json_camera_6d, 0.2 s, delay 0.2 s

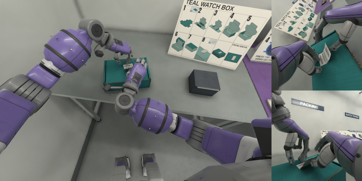R -10 -120 550, -10 -45 89, 62 -73 -29, 37, tips 15 21 124, 21 73 125, 4 72 125, -12 73 121. L -65 -150 588, -6 42 91, -95 27 -19, 18, tips 15 -30 124, 23 -63 125, 6 -63 125, -10 -40 66. Base. Head -6 60. Camera 1388, 0 -50 -87
{"right": {"position": [-0.010, -0.120, 0.550], "rotation": [-0.775, -0.523, -0.355, 0.623, -0.725, -0.292], "gripper": 0.037, "thumb": [0.015, 0.021, 0.124], "index": [0.021, 0.073, 0.125], "middle": [0.004, 0.072, 0.125], "ring": [-0.012, 0.073, 0.121]}, "left": {"position": [-0.065, -0.150, 0.588], "rotation": [0.318, 0.870, -0.377, -0.946, 0.265, -0.185], "gripper": 0.018, "thumb": [0.015, -0.030, 0.124], "index": [0.023, -0.063, 0.125], "middle": [0.006, -0.063, 0.125], "ring": [-0.010, -0.040, 0.066]}, "base": [0.000, 0.000, 0.000], "head": [-0.101, 1.050]}

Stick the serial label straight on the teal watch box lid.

{"right": {"position": [-0.014, -0.123, 0.550], "rotation": [-0.872, -0.387, -0.300, 0.471, -0.832, -0.294], "gripper": 0.037, "thumb": [0.015, 0.020, 0.124], "index": [0.021, 0.073, 0.125], "middle": [0.004, 0.073, 0.125], "ring": [-0.012, 0.073, 0.121]}, "left": {"position": [-0.079, -0.148, 0.587], "rotation": [0.301, 0.870, -0.391, -0.952, 0.254, -0.170], "gripper": 0.019, "thumb": [0.016, -0.030, 0.124], "index": [0.023, -0.063, 0.125], "middle": [0.006, -0.064, 0.125], "ring": [-0.010, -0.040, 0.066]}, "base": [0.000, 0.000, 0.000], "head": [-0.101, 1.050]}
